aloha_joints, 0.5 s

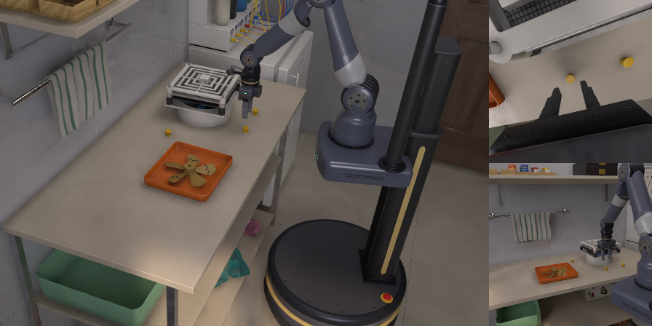R joints 15 34 103 0 42 -3, 434 -102 86, 1 0 -100, -22 -98 0, 40. Torso joints 502. Base. Camera 402 1614 1087, 1 -81 -58, -100 -6 7
[0.269, 0.592, 1.799, 0.008, 0.741, -0.053, 0.36, 0.502, 0.000, 0.000, 0.000]

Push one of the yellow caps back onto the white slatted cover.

[0.268, 0.688, 1.802, 0.006, 0.656, -0.068, 0.36, 0.502, 0.000, 0.000, 0.000]
